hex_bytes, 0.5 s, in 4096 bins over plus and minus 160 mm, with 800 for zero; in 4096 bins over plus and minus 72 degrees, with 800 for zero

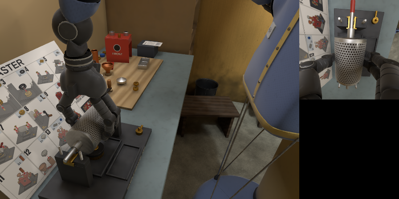R -149 370 427, 0 100 0, 96 0 -27, 73, tips 0 -48 176, 15 47 178, -15 48 178. Camera 1293, 1 55 84, 100 -3 0

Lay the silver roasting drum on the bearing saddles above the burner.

80280986F8008008009EB800800800800800800800800800
